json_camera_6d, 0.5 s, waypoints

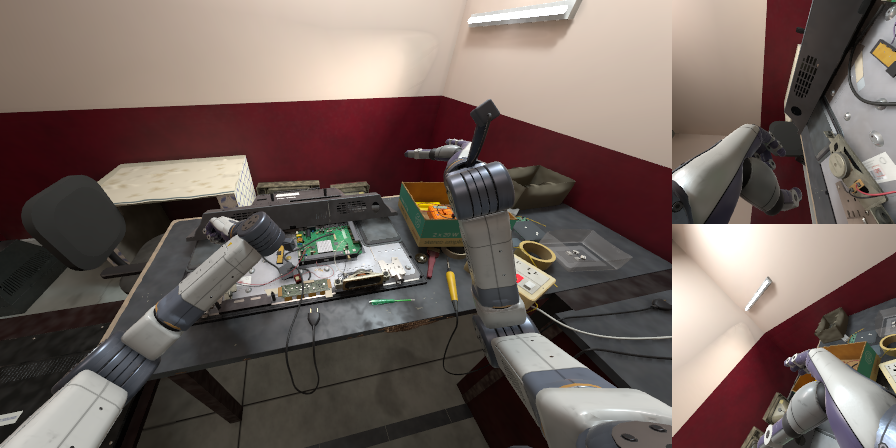R 216 -169 508, -42 -42 81, 90 -28 32, 96, tips 15 -12 123, 21 106 124, 4 106 125, -13 107 122, -28 104 102. L -317 68 597, -71 62 35, 36 74 -57, 32, tips 15 -14 124, 15 -79 125, 6 -43 75, -10 -40 66, -22 -40 59. Base. Camera 581, 0 -78 -63
{"right": {"position": [0.216, -0.169, 0.508], "rotation": [-0.094, -0.865, -0.493, 0.905, -0.281, 0.320], "gripper": 0.096, "thumb": [0.015, -0.012, 0.123], "index": [0.021, 0.106, 0.124], "middle": [0.004, 0.106, 0.125], "ring": [-0.013, 0.107, 0.122], "little": [-0.028, 0.104, 0.102]}, "left": {"position": [-0.317, 0.068, 0.597], "rotation": [0.609, 0.277, 0.743, 0.361, 0.737, -0.571], "gripper": 0.032, "thumb": [0.015, -0.014, 0.124], "index": [0.015, -0.079, 0.125], "middle": [0.006, -0.043, 0.075], "ring": [-0.010, -0.040, 0.066], "little": [-0.022, -0.040, 0.059]}, "base": [0.000, 0.000, 0.000]}

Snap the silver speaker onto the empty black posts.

{"right": {"position": [0.216, -0.169, 0.508], "rotation": [-0.094, -0.865, -0.493, 0.905, -0.281, 0.320], "gripper": 0.096, "thumb": [0.015, -0.012, 0.123], "index": [0.021, 0.106, 0.124], "middle": [0.004, 0.106, 0.125], "ring": [-0.013, 0.107, 0.122], "little": [-0.028, 0.104, 0.102]}, "left": {"position": [-0.317, 0.103, 0.648], "rotation": [0.504, 0.480, 0.718, 0.365, 0.635, -0.681], "gripper": 0.032, "thumb": [0.015, -0.014, 0.124], "index": [0.015, -0.080, 0.125], "middle": [0.006, -0.043, 0.074], "ring": [-0.010, -0.040, 0.067], "little": [-0.021, -0.040, 0.059]}, "base": [0.000, 0.000, 0.000]}
